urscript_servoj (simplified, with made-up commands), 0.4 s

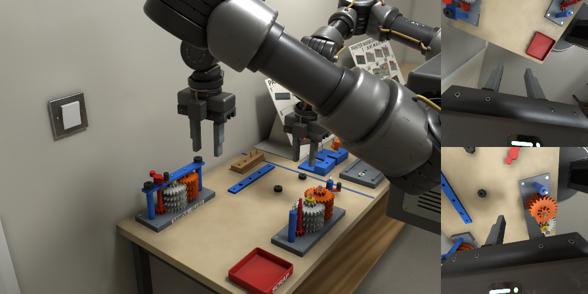R joints 106 11 -108 115 -70 8 103, 436 -80 955, 0 1 -100, -100 0 0, 38. L joints 130 32 -119 112 -72 29 85, 487 252 1098, 0 0 -100, -98 -18 0, 41. Torso joints 732. Base. Camera -69 867 1487, 58 -69 -42, -77 -64 -2
right: servoj([1.8532, 0.1980, -1.8827, 2.0137, -1.2188, 0.1460, 1.8005])
right: rq_move(168)
left: servoj([2.2744, 0.5658, -2.0819, 1.9517, -1.2614, 0.4990, 1.4876])
left: rq_move(159)
set_torso([0.732])
set_base([0.000, 0.000, 0.0000])

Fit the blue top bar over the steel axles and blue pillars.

right: servoj([1.8590, 0.2018, -1.9885, 1.6310, -1.1976, 0.2536, 1.4196])
right: rq_move(161)
left: servoj([2.2755, 0.5663, -2.0823, 1.9505, -1.2623, 0.5007, 1.4856])
left: rq_move(158)
